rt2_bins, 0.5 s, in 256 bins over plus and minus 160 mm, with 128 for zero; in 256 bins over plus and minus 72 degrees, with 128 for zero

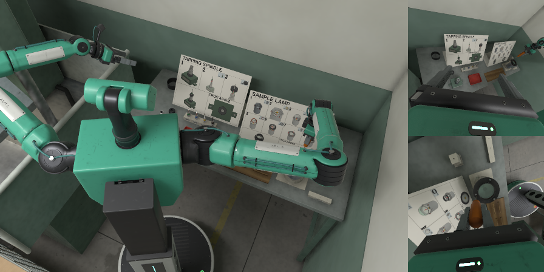R 242 -729 1084, -2 -1 -100, -80 60 1, 25. L 562 43 1346, 23 -78 -58, -85 -45 27, 110. Base. Camera -562 -188 2283, 59 -5 -81, -9 -100 -1

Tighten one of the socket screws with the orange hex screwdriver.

0 128 129 128 127 127 44 255 128 128 128 128 128 128 0 128 128 128
